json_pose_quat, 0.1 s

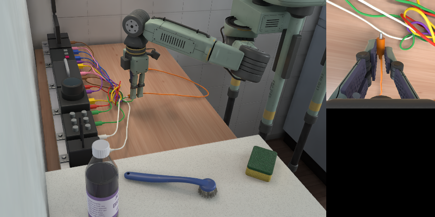R 676 118 82, -1 -1 -100, 19 -98 0, 12. Base. Camera 967 1104 714, -31 -77 -56, -94 33 7
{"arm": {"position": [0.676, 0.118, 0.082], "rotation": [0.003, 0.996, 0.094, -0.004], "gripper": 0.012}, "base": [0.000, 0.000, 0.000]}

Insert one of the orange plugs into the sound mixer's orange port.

{"arm": {"position": [0.711, 0.159, 0.081], "rotation": [0.003, 0.998, 0.055, 0.001], "gripper": 0.000}}
